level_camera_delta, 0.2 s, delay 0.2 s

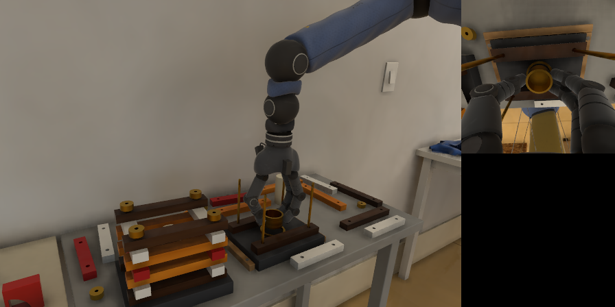R 111 380 703, -1 100 0, 91 1 41, 42, tips 0 -33 177, 15 32 178, -15 31 178. Base. Camera 456, 1 31 95, 100 -2 0

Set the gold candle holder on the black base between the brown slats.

R502508500500500500485t500506498i500495499m500495499 B500500500
